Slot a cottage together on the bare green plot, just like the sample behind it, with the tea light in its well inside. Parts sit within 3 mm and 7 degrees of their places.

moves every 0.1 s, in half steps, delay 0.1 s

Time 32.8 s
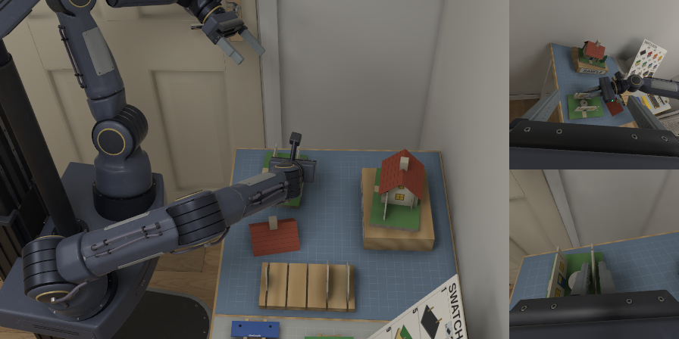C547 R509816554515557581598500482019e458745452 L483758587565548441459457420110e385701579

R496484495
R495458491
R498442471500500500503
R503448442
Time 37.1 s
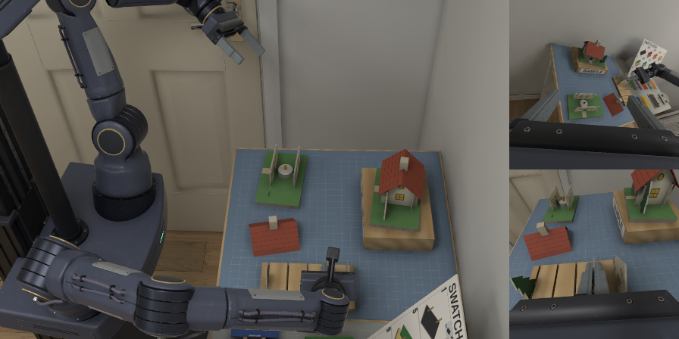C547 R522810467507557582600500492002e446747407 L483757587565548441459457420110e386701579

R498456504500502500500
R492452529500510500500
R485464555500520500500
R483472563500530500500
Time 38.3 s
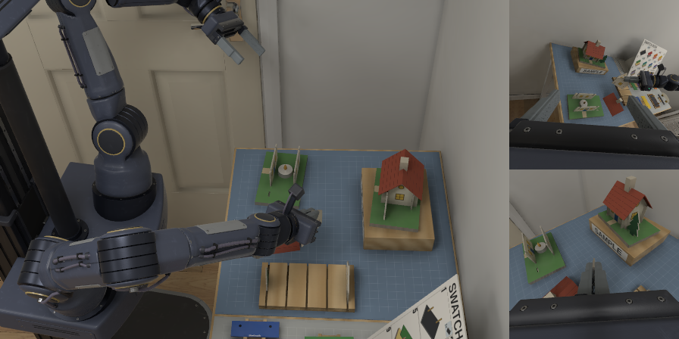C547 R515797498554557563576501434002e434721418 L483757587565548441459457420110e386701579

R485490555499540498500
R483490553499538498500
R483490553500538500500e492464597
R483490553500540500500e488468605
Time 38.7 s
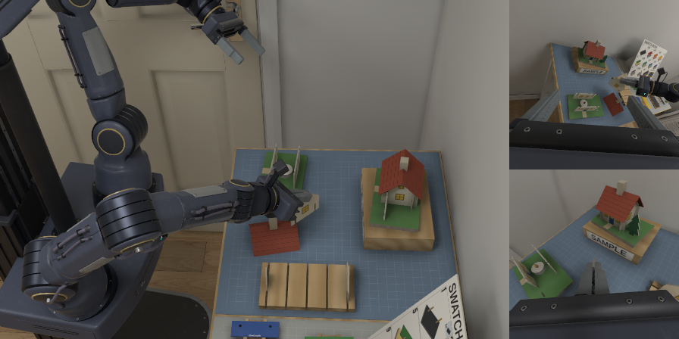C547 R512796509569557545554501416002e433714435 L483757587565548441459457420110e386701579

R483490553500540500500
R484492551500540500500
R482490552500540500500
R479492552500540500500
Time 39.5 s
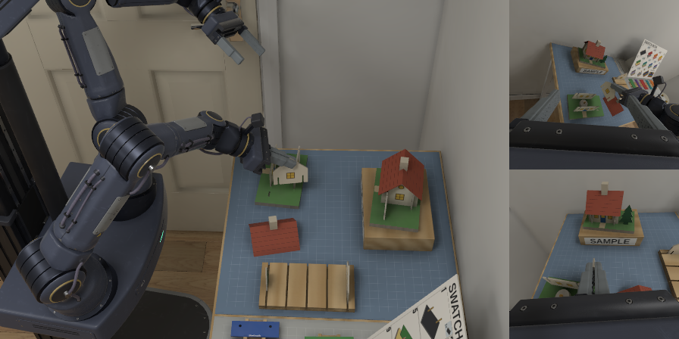C547 R505793532582557499499500400002e431715473 L483758587565548441459457420110e386701579

R478498547500530500500
R480504543500522500500
R486508534500512500500
R490506520
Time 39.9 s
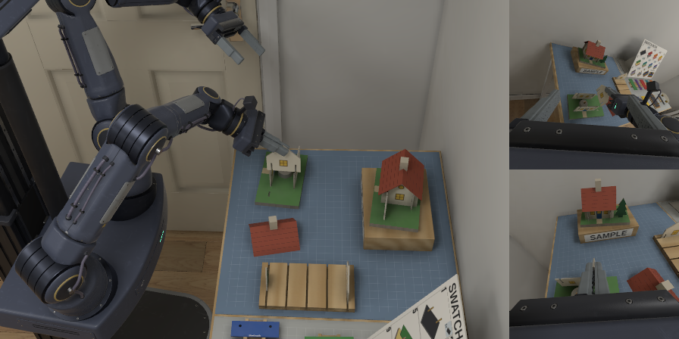C547 R502793540581557486483500401002e430720484 L483758587565548441459457420110e385701579

hold
hold
R499498498
hold
R499504498
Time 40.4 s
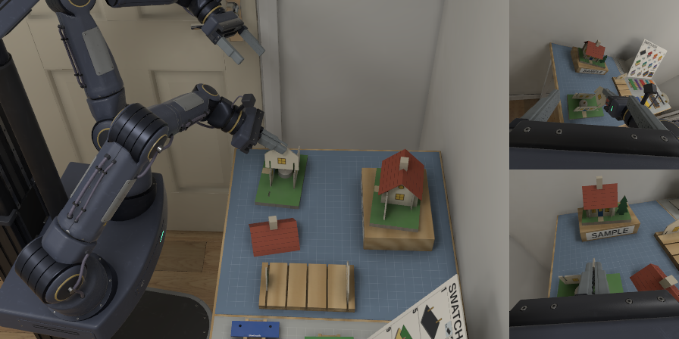C547 R501794542581557485482500402002e430721487 L483757587565548441459457420110e385701579

R499508498
R499508498
R499504498
R499504498
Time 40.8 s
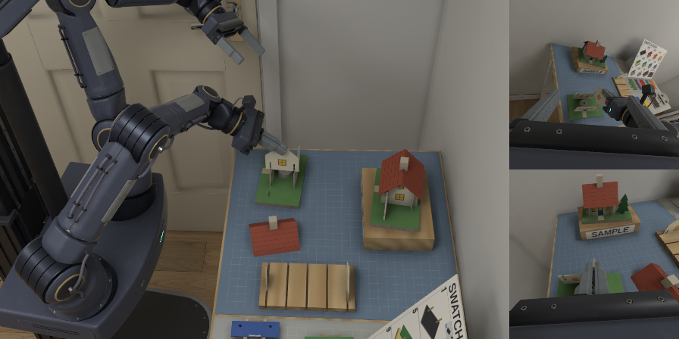C547 R501796542581557485482500402002e431722487 L483758587565548441459457420110e385701579

R499506498
R499512498
R496518498
R496522498
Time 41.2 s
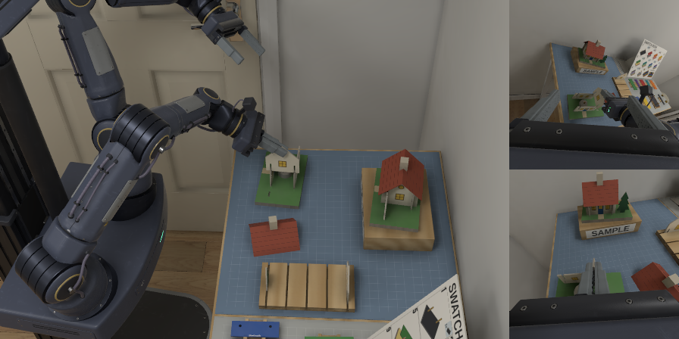C547 R501798542581557485482500402002e431723488 L483758587565548441459457420110e385701579

R497520500
R499518498
R499514498
R499508498
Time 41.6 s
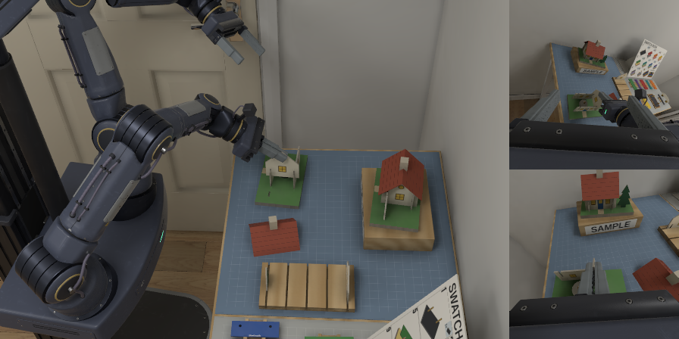C547 R501802542581557485482500402002e432725489 L483758587565548441459457420110e385701579

hold
hold
hold
hold
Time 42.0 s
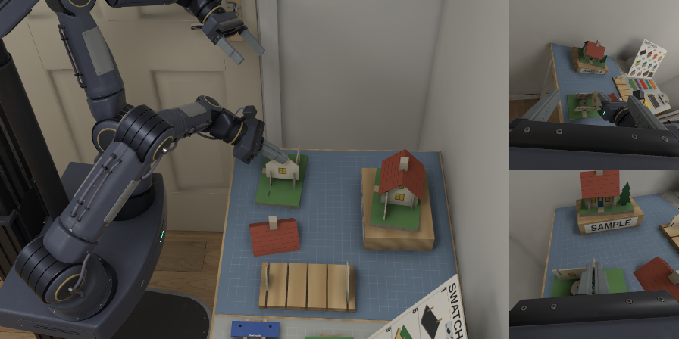C547 R501803542581557485482500402002e432725490 L483758587565548441459457420110e385701579

R499508498
R499518498
R498522497
R496520498
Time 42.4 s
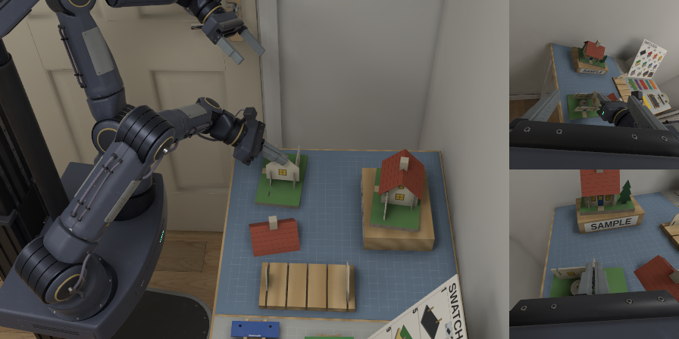C547 R501805542581557485482500402002e433726490 L483758587565548441459457420110e385701579

R497514500
R497510500
hold
hold
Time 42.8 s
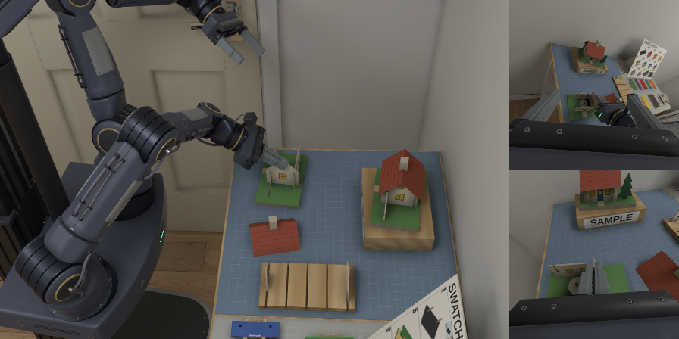C547 R501809542581557485482500402002e433728492 L483758587565548441459457420110e385701579

hold
R499498498500500500517
hold
hold
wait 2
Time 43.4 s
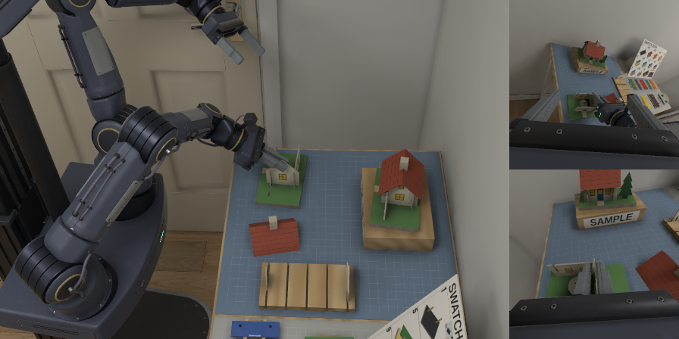C547 R501809542581557485482500402019e433728492 L483758587565548441459457420110e385701579

hold
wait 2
R492468499
R489438496502500499503
R504436472502492499500
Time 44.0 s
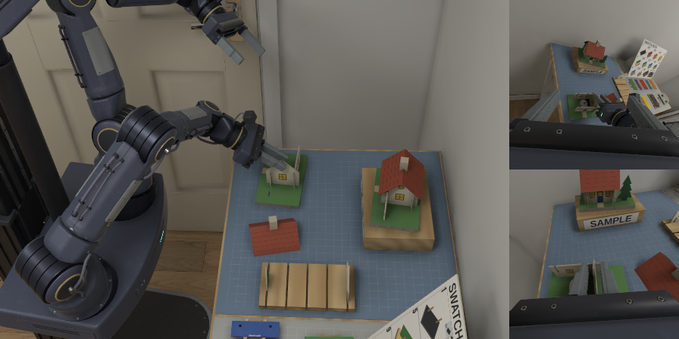C547 R500803542581557486482500402019e432725490 L483758587565548441459457420110e385701579

R523460444502482499500
R533480431502470499500
R529488437503464498500
R526490439502462496500
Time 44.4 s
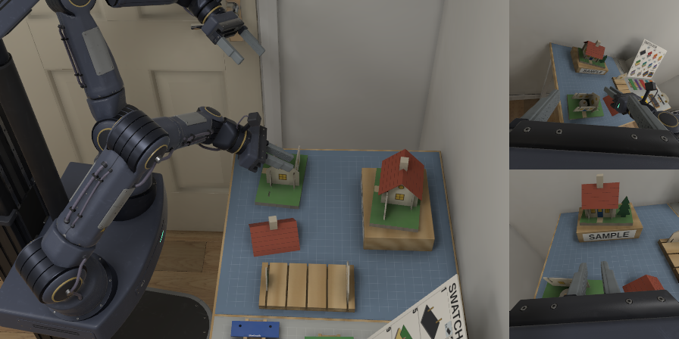C547 R505797531583556499498501400022e432717477 L483757587565548441459457420110e385701579

R526492439502460496500
R526494439502460499500
R525494440502460499500
R523494439502460496500
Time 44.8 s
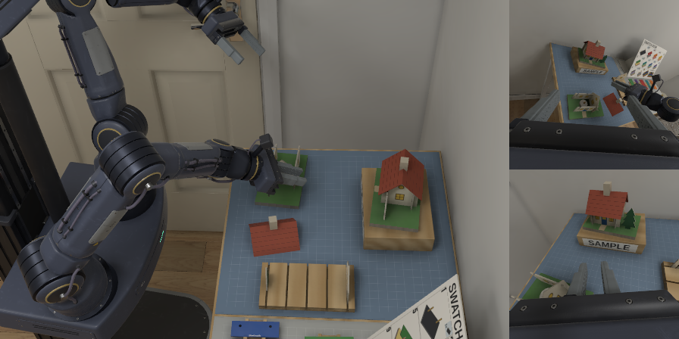C547 R512796518580554527530503405022e433712453 L483757587565548441459457420110e386701579

R524496436502460496500
R525496438503460498500
R523494439503460498500
R522494437502460496500
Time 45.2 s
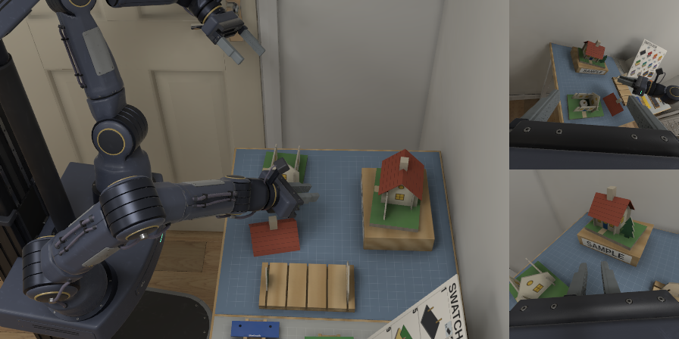C547 R517795505569552549556503417022e435718429 L483757587565548441459457420110e386701579

R522494437502460496500
R524496436503460498500
R524496433503460498500
R523496434505460496500
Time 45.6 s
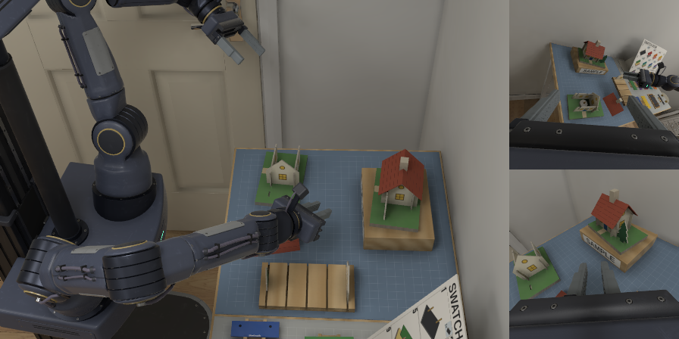C547 R522795493555551566575503434022e436727411 L483757587565548441459457420110e386701579

R521498438504460495500
R521500436502460496500
R519500437503460498500
R517504437503460498500
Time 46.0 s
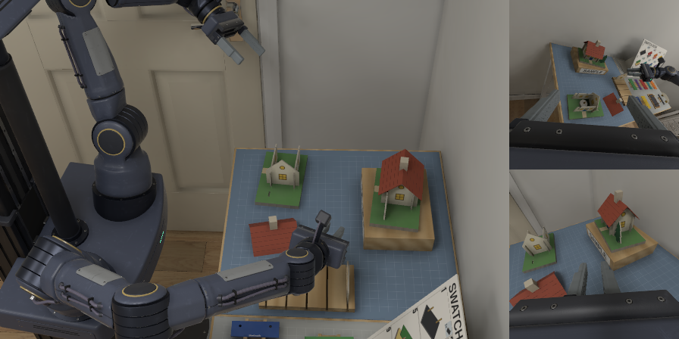C547 R527795480536548580591501459022e438742400 L483757587565548441459457420110e386701579

R518508435503462498500
R516514439502464499500
R514520443502468499500
R509528460502480499500
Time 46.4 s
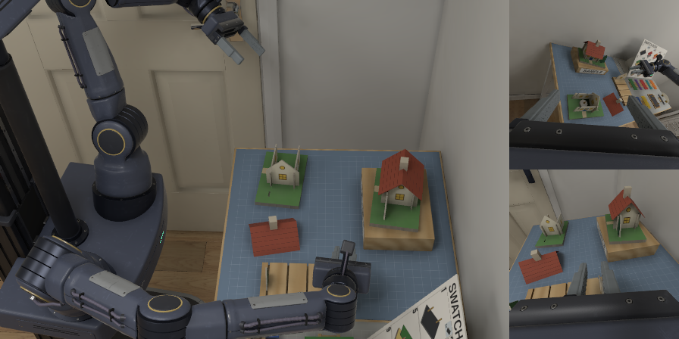C547 R531798465511546588599500487022e448758403 L483757587565548441459457420110e385701579

R506532475500490500500
R501520489500496500500
hold
R498498501
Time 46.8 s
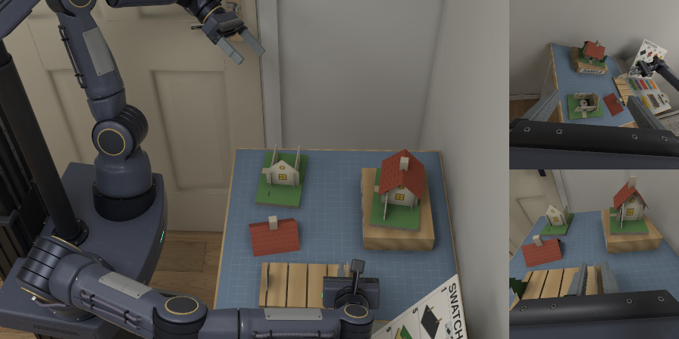C547 R532802461507545589600500492022e451763406 L483757587565548441459457420110e385701579

hold
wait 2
R499510508
R499522518
R500528523
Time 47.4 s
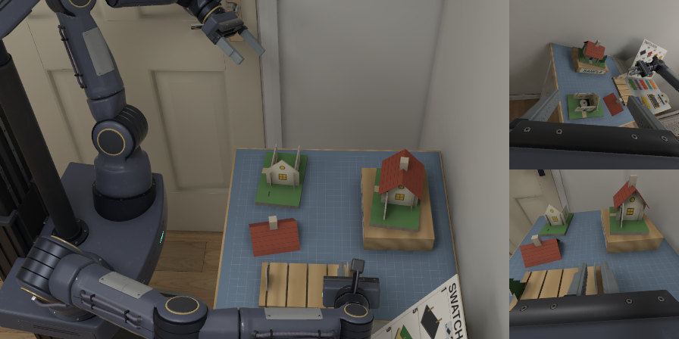C547 R533804463507545589600500492022e451764406 L483757587565548441459457420110e386701579

R499526518e508520504
R500522513e505518504
R498514507e506516501
Re504504502
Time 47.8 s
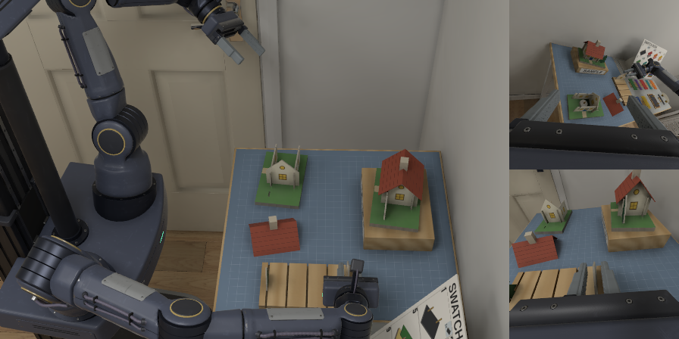C547 R533809466507545589600500492022e452767407 L483757587565548441459457420110e386701579

R497500500
hold
R499500498500500500478
R499498498
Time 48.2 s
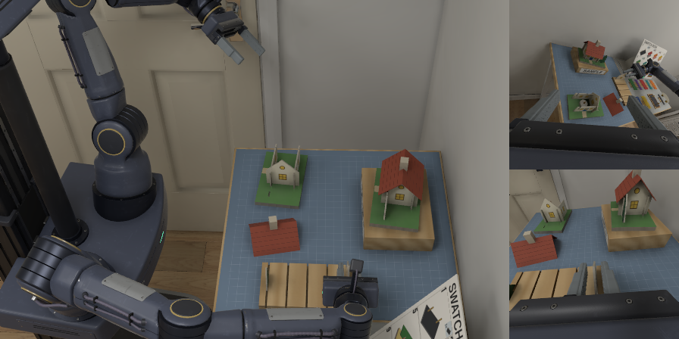C547 R533810466507546589600500492022e452768407 L483757587565548441459457420110e386701579

hold
hold
hold
hold
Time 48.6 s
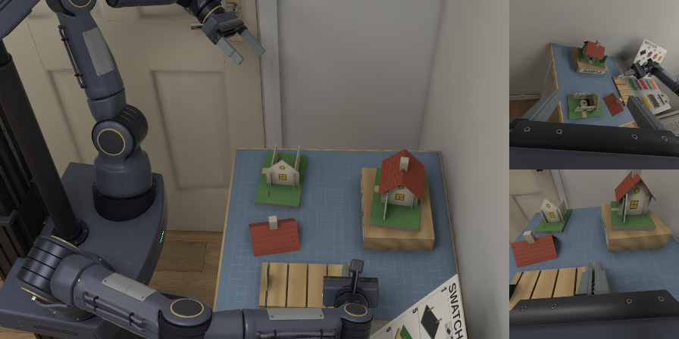C547 R533810466507546589600500492002e452768407 L483757587565548441459457420110e386701579

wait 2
R497478500
R498456504
R502448532499506498500
R506458564500514500500
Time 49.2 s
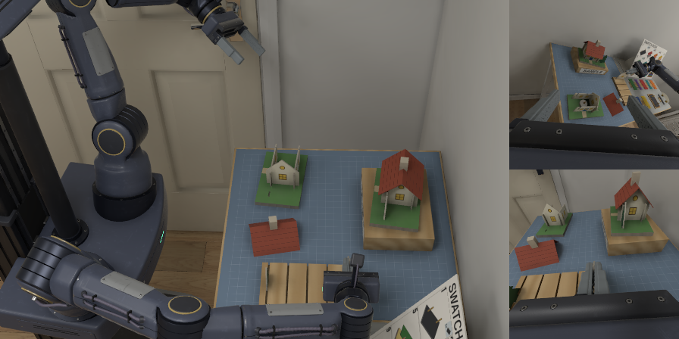C547 R533804467507546589600500492002e452765407 L483757587565548441459457420110e386701579

R507466581502524499500
R503474579502532499500
R499474577500538500500e478448492
R496476576500540500500
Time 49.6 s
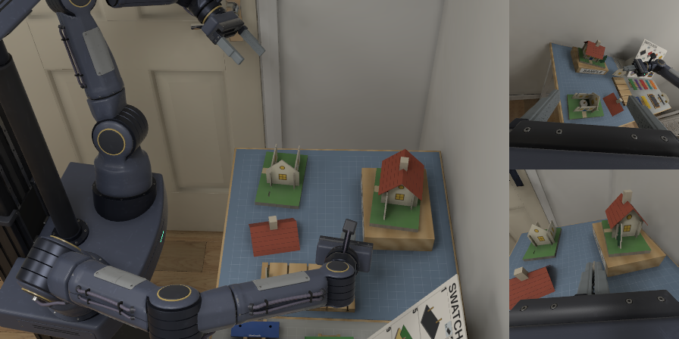C547 R534798484524546586596500473002e449755407 L483757587565548441459457420110e386701579

R493478576500538500500
R490480576500538500500
R488478573500538500500
R486478574500538500500
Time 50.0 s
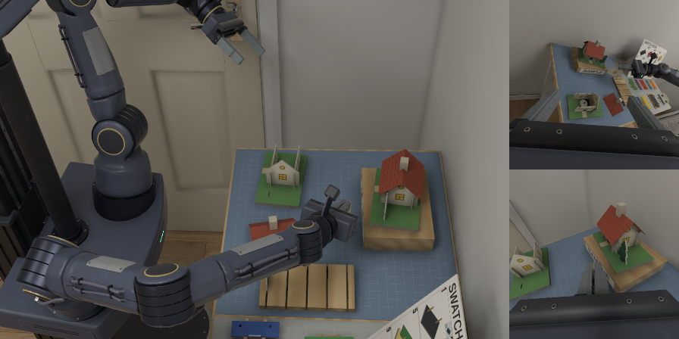C547 R533793502549546574583501445002e446740413 L483757587565548441459457420110e386701579

R485480572499538498500
R482482572499538498500
R481482570500538500500
R478482570500538500500
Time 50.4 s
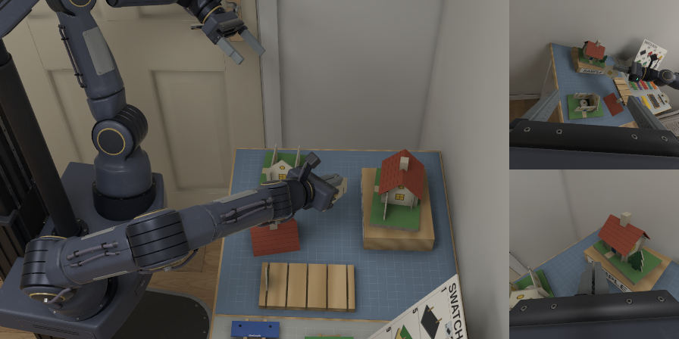C547 R530790517567546558565501424002e443723435 L483758587565548441459457420110e386701579

R476482570500538500500
R475482565499538498500
R473484564499536498500e416466676
R473486559498536501500e407486674
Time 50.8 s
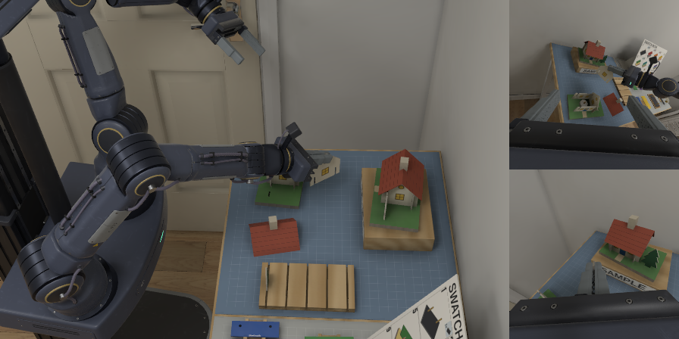C547 R525787531580546538543500410002e430713468 L483758587565548441459457420110e386701579

R475484555500532500500e413504646
R473484554500530497500e440514602
R470490553499530498500e467520569
R465494555498532501500
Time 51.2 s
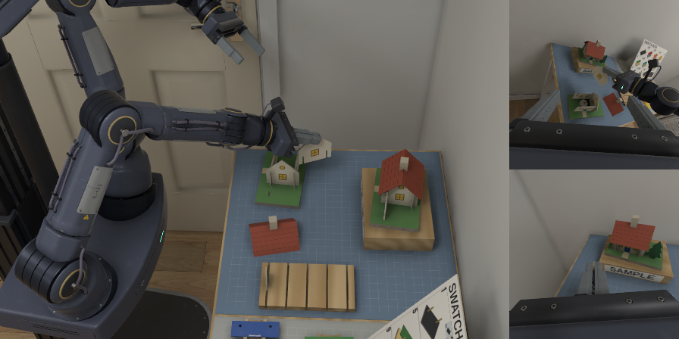C547 R520784543587545519521500402002e417714491 L483757587565548441459457420110e385701579

R459498562501536502500
R457504562500538500500
R453510557500536500500
R452524550500532500500
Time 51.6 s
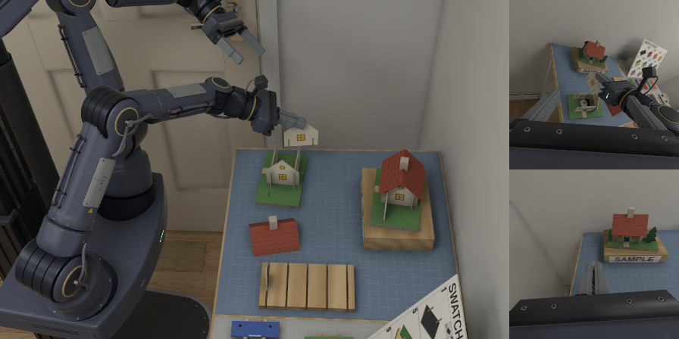C547 R511785556589546496495500400002e415723503 L483758587565548441459457420110e386701579

R459536539500526500500
R471542525500516500500
R485536509502508499500
R494520499
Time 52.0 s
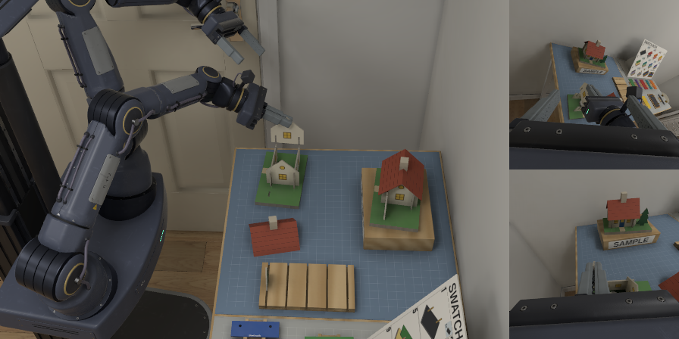C547 R505793562587546484482500402002e414733512 L483758587565548441459457420110e385701579

R499506498500500500500
hold
hold
R499506498
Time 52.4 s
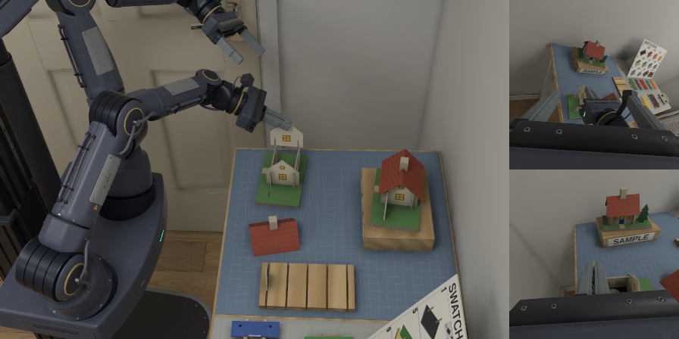C547 R505794562587546484482500402002e414733512 L483757587565548441459457420110e385701579

R500516497
R500524497
R499524498
R499524498
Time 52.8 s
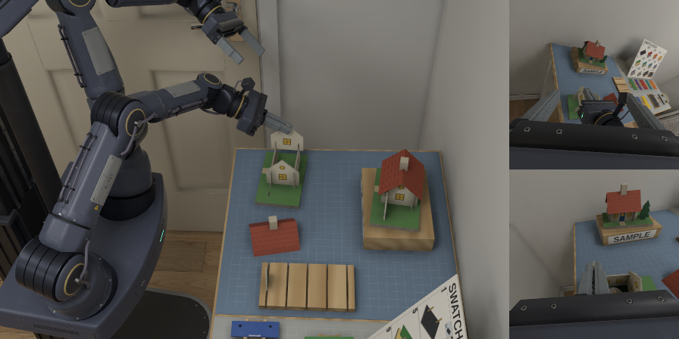C547 R505798562587546484482500402002e415735514 L483757587565548441459457420110e385701579

R499520498
R499518498
R497516500
R497518500e495512509
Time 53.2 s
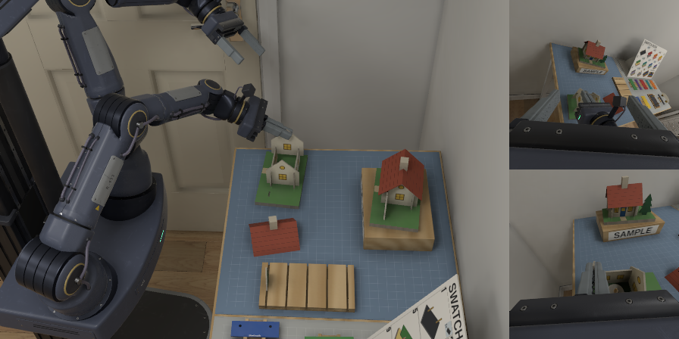C547 R505802562587546484482500402002e415737515 L483757587565548441459457420110e385701579

R498520497
R498522497
R499520498
R499514498
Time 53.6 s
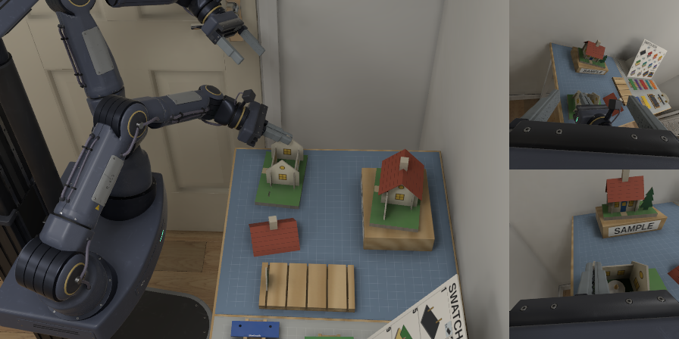C547 R505807562587546484482500402002e414739516 L483757587565548441459457420110e385701579

R499508498
hold
hold
hold
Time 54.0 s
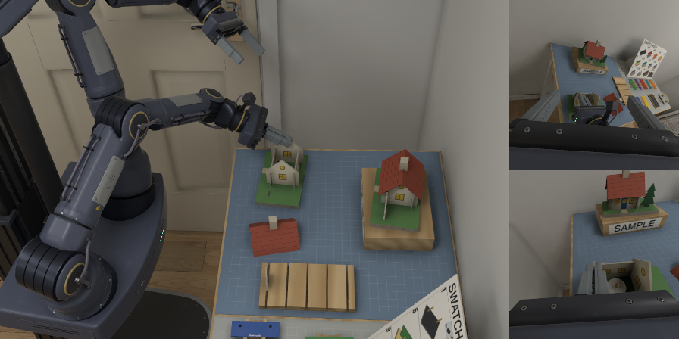C547 R505808562587546484482500402002e415741517 L483757587565548441459457420110e385701579

R497500500500500500517
hold
hold
R499498498
hold
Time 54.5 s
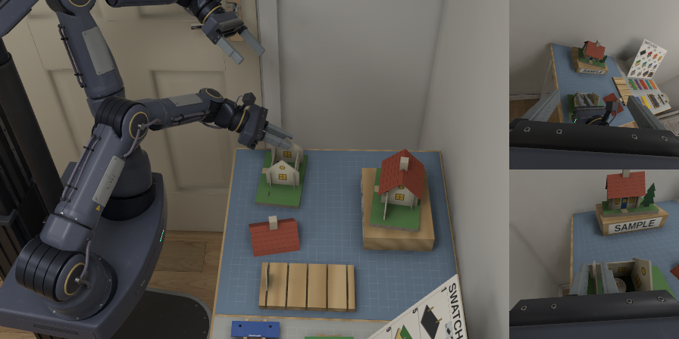C547 R505809562587546484482500402019e415741517 L483757587565548441459457420110e385701579

hold
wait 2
R492466499
R486436495500500500523
R484426477501496502500
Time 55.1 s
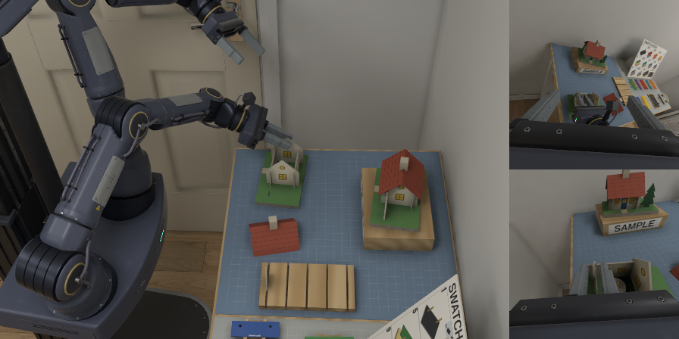C547 R504804562587546484482500402019e414737515 L483758587565548441459457420110e385701579

R485444451500492503500
R482466425501488504500
R477492409499486506500e471428446
R476506400501486507500e468438449
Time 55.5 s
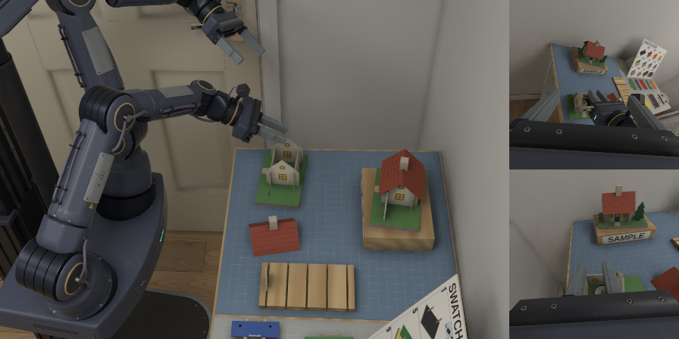C547 R501795551587548490489500401040e409720504 L483757587565548441459457420110e386701579

R473514397501486507500
R474518398501486507500
R474520398501486507500
R476522400498486507500
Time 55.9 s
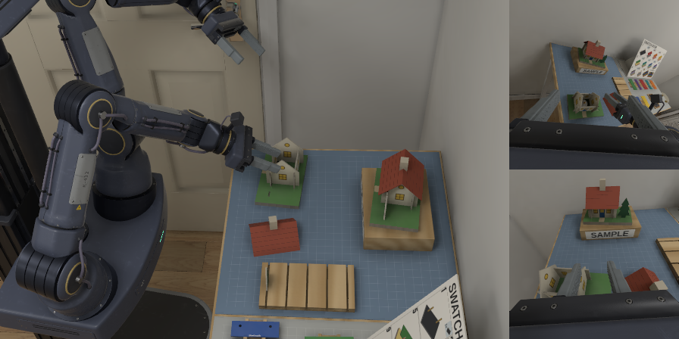C547 R497797532585552499498500400042e404712496 L483757587565548441459457420110e385701579

R476524397498486507500
R476526404501486507500
R479526418501488507500
R485526441501492504500
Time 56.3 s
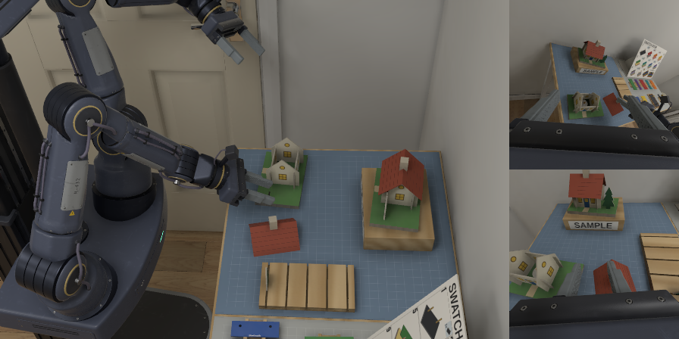C547 R491803509582557508510500400042e407704480 L483757587565548441459457420110e386701579

R489524463
R494514482500498500500
hold
hold
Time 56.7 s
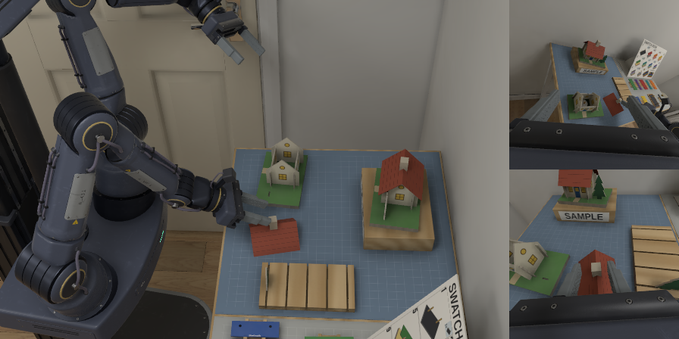C547 R489807503581558511513500401042e411704476 L483757587565548441459457420110e386701579

hold
R509512498e527508492
R517524499e549518488
R523530500e551522494
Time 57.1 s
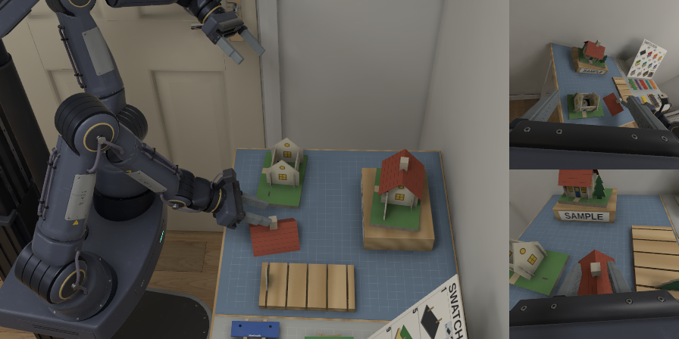C547 R491809503581558510513500401042e416706475 L483757587565548441459457420110e386701579

R518526501e543522497
R510520500e535518493
R504514499e524512492
Re512508496
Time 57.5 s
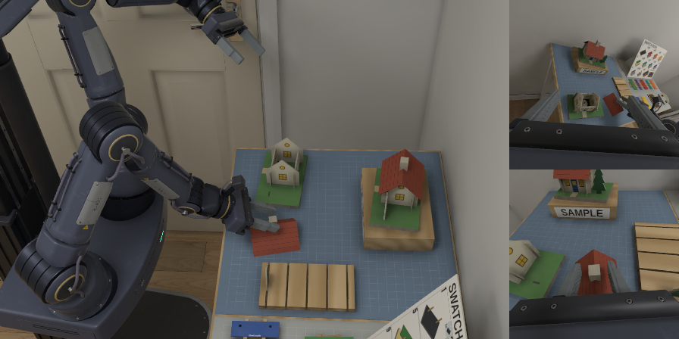C547 R494814503581558510513500401042e423709474 L483758587565548441459457420110e386701579

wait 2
R499498498500500500460
R499498498500500500460
R499498498500500500460
hold
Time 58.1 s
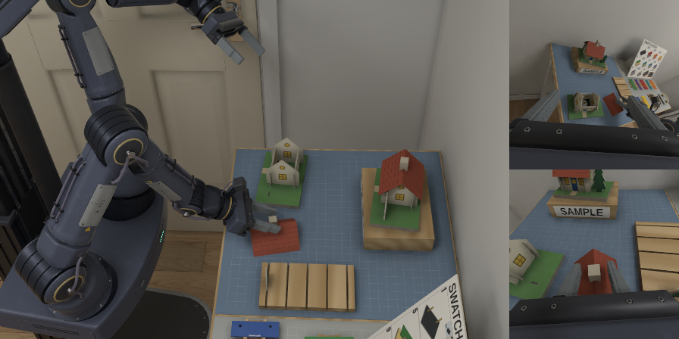C547 R494815503581558510513500401042e424710473 L483757587565548441459457420110e386701579

hold
R499498498502500499472
hold
R497500500
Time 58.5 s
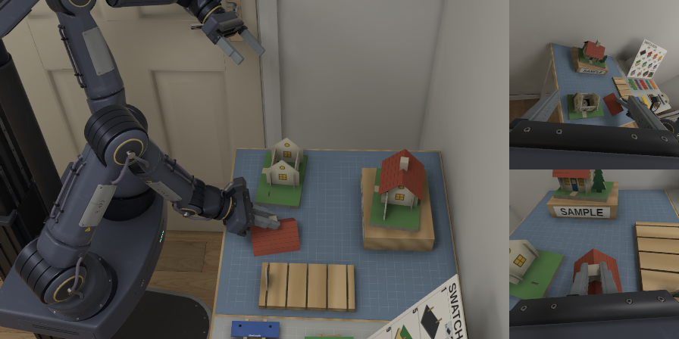C547 R495814503581557511513500401017e424710473 L483757587565548441459457420110e386701579

hold
hold
R499500498500500500500
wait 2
R499484498
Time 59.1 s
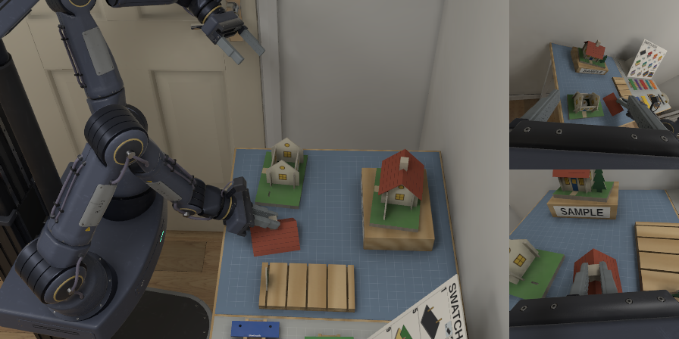C547 R495815503581558511513500401017e424710473 L483758587565548441459457420110e386701579

R497466500
R495442504500490500500
R491426512500478500500
R488424520500468500500
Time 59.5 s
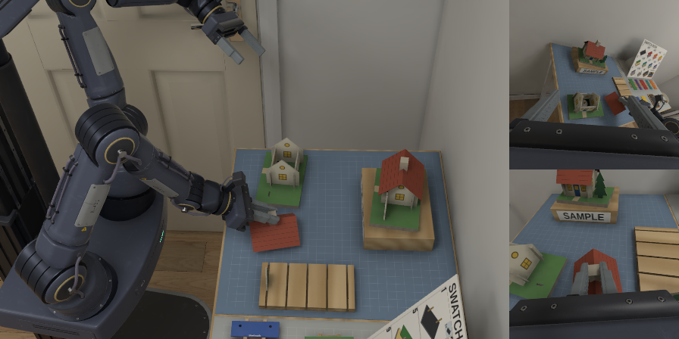C547 R494808504581558513515500401017e419706470 L483758587565548441459457420110e386701579

R485434529500464500500
R482444542500460500500
R480452553500460500500
R482460565502460499500
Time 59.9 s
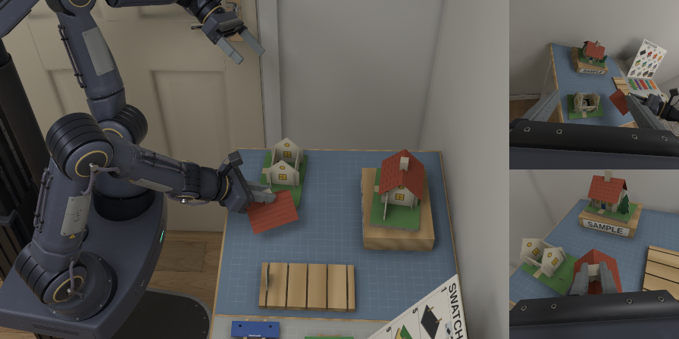C547 R491795510575558532539500408017e412700457 L483757587565548441459457420110e386701579

R486470569502460499500
R492480572500460500500
R498486572500460500500
R504492573500460500500
